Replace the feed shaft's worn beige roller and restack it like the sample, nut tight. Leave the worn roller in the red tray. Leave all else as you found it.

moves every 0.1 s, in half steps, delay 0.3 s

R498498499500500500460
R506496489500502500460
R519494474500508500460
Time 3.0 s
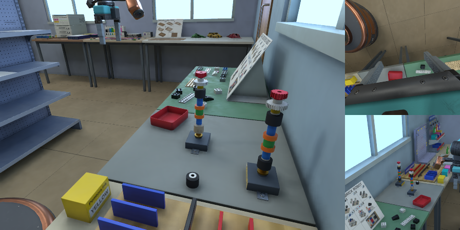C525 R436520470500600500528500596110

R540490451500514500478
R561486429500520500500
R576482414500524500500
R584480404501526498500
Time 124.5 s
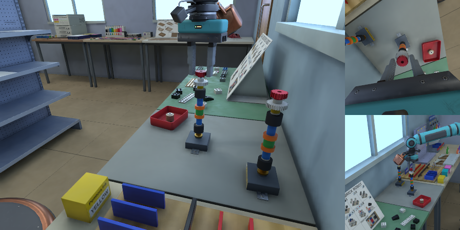C525 R516533381500600499409501541038

R498496499500360500500
R498496499500360500500
R498496499500360500500
R496498498500358500500
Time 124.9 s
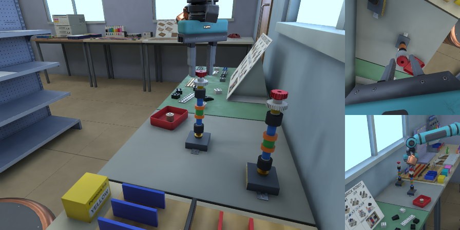C525 R516533381500600500409500460038

R496498498499366502500
R496498498499406502500
R498496499500452500500
R498496499500486500500
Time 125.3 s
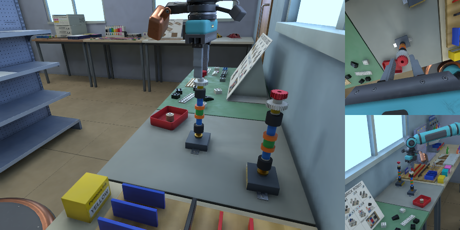C525 R516533381501600500469501405038

hold
hold
R498498499500548500487
R498498499500594500500
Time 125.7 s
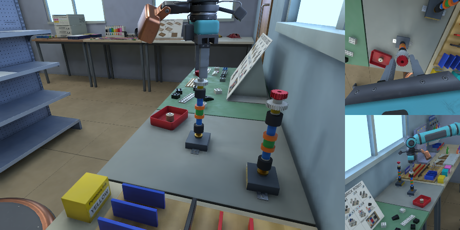C525 R516533381500600501510501401038

R498498499500632500500
R496498498500640500500
R496498498500640500500
R496498498500640500496
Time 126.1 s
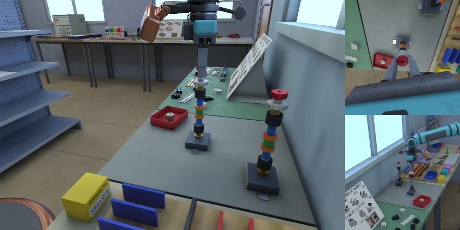C525 R516533381500600500489500401028

R496498498500640500500
R496498498500642500500
R496498498500642500500
R496498498500640500500
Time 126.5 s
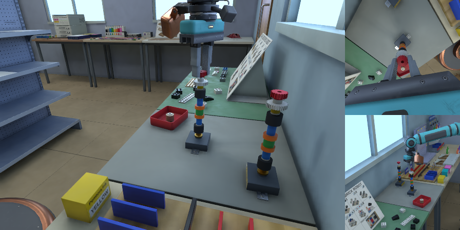C525 R516533381500600500419500441028

R496498498500640500500
R496498498500640500500
R496498498500640500500
R496498498500640500500
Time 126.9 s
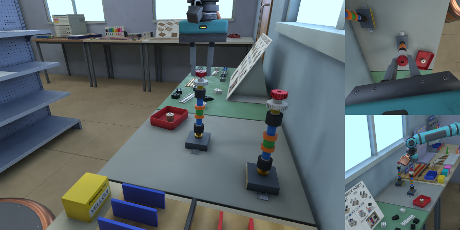C525 R516533381500600500402500521028

R496498498500640500500
R496498498500642500500
R496498498500642500500
R496498498500642500500
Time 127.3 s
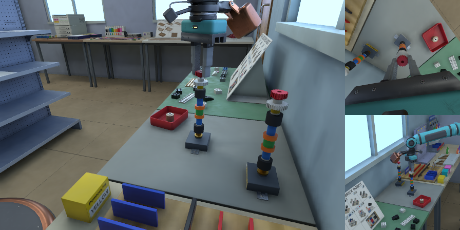C525 R516533381500600500441500581028

R496498498500640500500
R496498498500640500500
R496498498500640500500
R496498498500640500500
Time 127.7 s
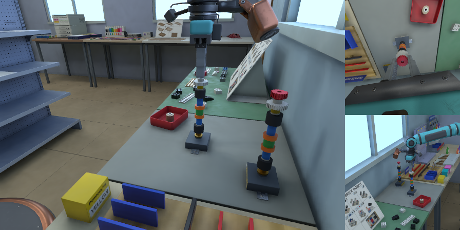C525 R516533381500600500532500595028

R496498498500640500500
R496498498500640500500
R496498498500640500500
R496498498500640500500
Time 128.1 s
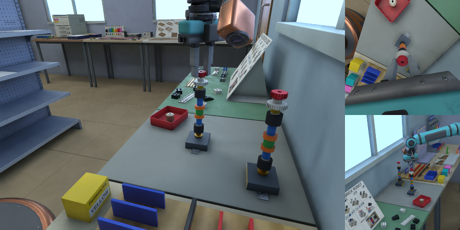C525 R516533381500600500592500540028

R496498498500642500500
R496498498500634500500
R496498498500594500500
R496498498500548500500
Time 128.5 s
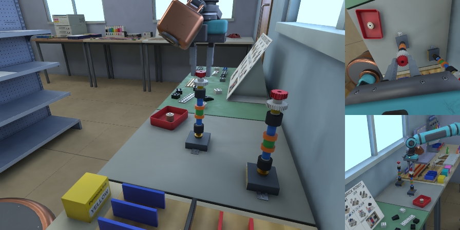C525 R516533381500600500591500459028

hold
hold
R496498498500500500500
hold
